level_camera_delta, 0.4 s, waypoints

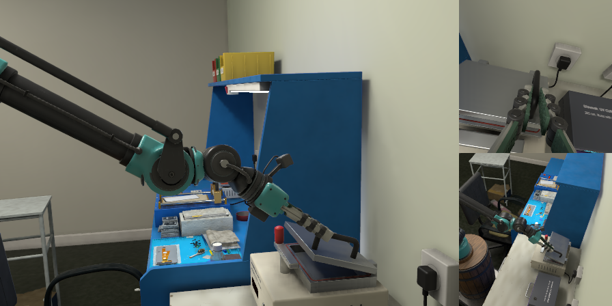R 178 296 840, 80 59 11, 14 0 -99, 12. Camera 517, -1 15 99, 100 3 0

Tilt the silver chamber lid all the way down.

R487525497501500492488
